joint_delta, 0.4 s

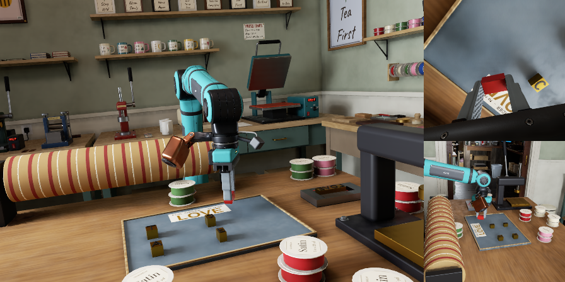R joints -14 6 95 0 79 116, 693 160 63, 0 0 -100, 98 -20 0, 35. Base. Camera 1525 173 346, -98 -6 -17, -4 100 -8

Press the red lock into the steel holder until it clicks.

R461499481500520492465 B500500500
